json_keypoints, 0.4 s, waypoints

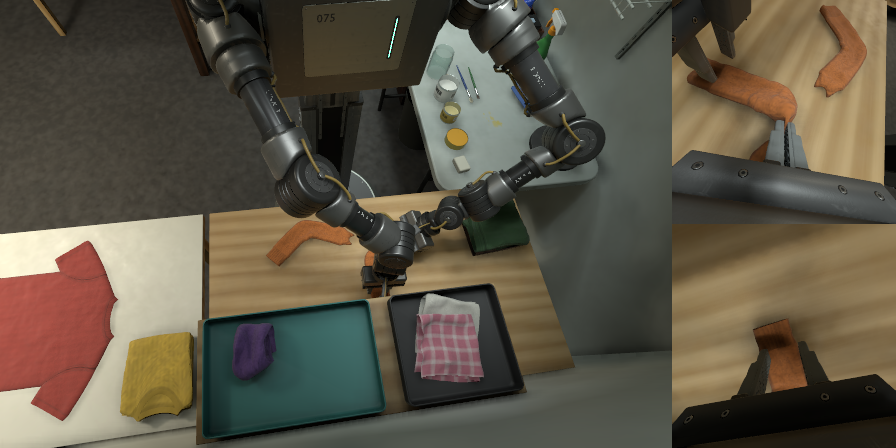R 549 36 839, 13 -1 -99, -8 -100 0, 40. L 427 101 840, 8 -65 -76, -99 -14 1, 3. Base. Camera 734 -165 1831, -37 11 -92, 16 99 5
{"right": {"points": [533.3, 37.2, 958.2, 551.6, 65.3, 839.2, 546.7, 5.9, 839.4]}, "left": {"points": [417.3, 179.0, 931.1, 416.0, 99.7, 840.3, 438.8, 102.9, 840.1]}, "base": [0.0, 0.0, 0.000]}

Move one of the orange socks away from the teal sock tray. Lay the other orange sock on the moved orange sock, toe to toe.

{"right": {"points": [536.0, 47.7, 932.8, 553.4, 76.4, 813.8, 552.2, 16.8, 814.2]}, "left": {"points": [417.4, 178.5, 931.2, 416.6, 99.4, 840.3, 438.1, 102.3, 840.2]}, "base": [0.2, 0.0, 0.000]}
